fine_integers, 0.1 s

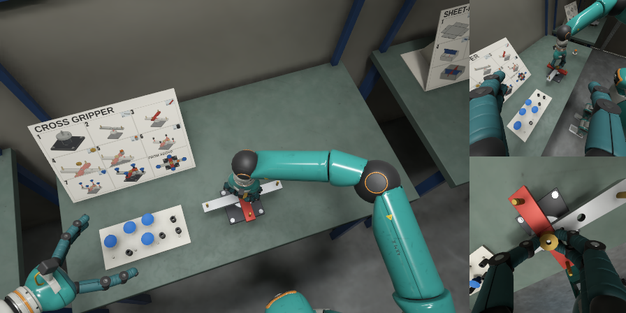R 505 1 96, 0 1 -100, -51 -86 -1, 19, tips 0 -19 145, 12 18 146, -12 16 146. L 388 339 403, 45 -75 -48, -86 -51 -2, 126, tips 0 75 145, 12 -74 147, -12 -74 147. Base. Camera 198 133 1108, 39 -13 -91, -30 -95 1
50533,142,9557,-30206,8238,-34,1878,0,-1860,14455,1152,1817,14642,-1151,1639,14594,38755,33879,40311,20355,-11724,12172,12610,0,7515,14544,1151,-7410,14652,-1152,-7410,14652,0,0,0

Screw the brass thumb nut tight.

50656,13,9705,-27303,15278,-52,383,0,591,13197,1152,-274,13761,-1151,-233,13808,38763,33848,40333,20356,-11729,12174,12610,0,7516,14544,1152,-7410,14652,-1152,-7410,14652,9,-12,-1
